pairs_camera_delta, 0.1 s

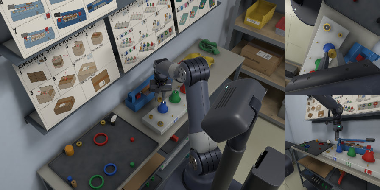R 93 19 1557, 0 71 70, -100 3 -4, 26. Base. Camera 2114, 0 -70 -71

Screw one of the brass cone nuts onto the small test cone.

position x=+21 y=-16 z=+7 rotation rx=+0.2 ry=-1.4 rz=-1.3 grip=-10 | base forward=+0 left=+0 turn_left=+0.0
